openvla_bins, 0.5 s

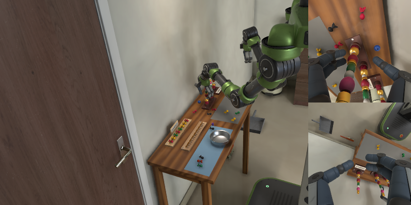R 648 -288 1961, 14 85 50, -4 51 -86, 25, tips 0 -21 129, 12 20 131, -12 20 130. L 349 -48 1922, 15 84 51, -56 -36 75, 60, tips 0 39 137, 12 -38 138, -12 -38 138. Base. Camera 1880, -15 -85 -51

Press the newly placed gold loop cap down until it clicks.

128 128 128 128 128 128 50 128 128 128 128 128 128 128 128 128 127 124 125 128 128 128 116 128 126 126 128 130 126 128 130 126 128 128 128
